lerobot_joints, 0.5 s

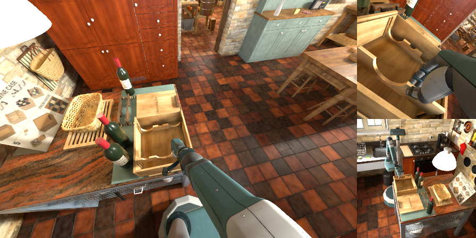R joints -96 7 135 -2 11, -7 445 1058, -12 4 -99, 6 100 3, 3, tips 16 37 124, 21 55 125, 4 55 124. Torso joints 701. Base. Head 75 55. Camera -41 243 1641, 15 55 -82, 97 -26 0
{"j1.pos": -95.9, "j2.pos": 6.7, "j3.pos": 135.5, "j4.pos": -1.7, "j5.pos": 11.4, "grip.pos": 3, "thumb_x.pos": 15.7, "thumb_y.pos": 37.2, "thumb_z.pos": 123.9, "index_x.pos": 21.2, "index_y.pos": 54.8, "index_z.pos": 125.2, "middle_x.pos": 4.3, "middle_y.pos": 55.2, "middle_z.pos": 124.3, "t1.pos": 700.7, "forward.pos": 0.0, "left.pos": 0.0, "turn_left.pos": 0.0, "pan.pos": 74.9, "tilt.pos": 55.1}

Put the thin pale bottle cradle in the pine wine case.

{"j1.pos": -95.9, "j2.pos": 13.7, "j3.pos": 135.9, "j4.pos": -7.4, "j5.pos": 11.3, "grip.pos": 0, "thumb_x.pos": 18.2, "thumb_y.pos": 54.1, "thumb_z.pos": 117.7, "index_x.pos": 20.2, "index_y.pos": 43.4, "index_z.pos": 120.4, "middle_x.pos": 4.5, "middle_y.pos": 50.9, "middle_z.pos": 122.0, "t1.pos": 700.7, "forward.pos": 0.0, "left.pos": 0.0, "turn_left.pos": 0.0, "pan.pos": 74.7, "tilt.pos": 55.0}
